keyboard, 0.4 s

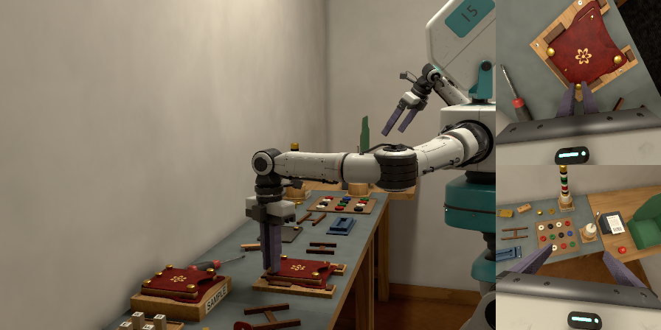R 553 207 1988, -43 82 38, 66 0 75, 128. L 42 450 1221, 0 100 0, 66 0 -76, 17. Base. Camera 1338, -1 16 99, 100 4 0

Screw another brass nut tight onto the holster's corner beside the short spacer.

L> e48 x10
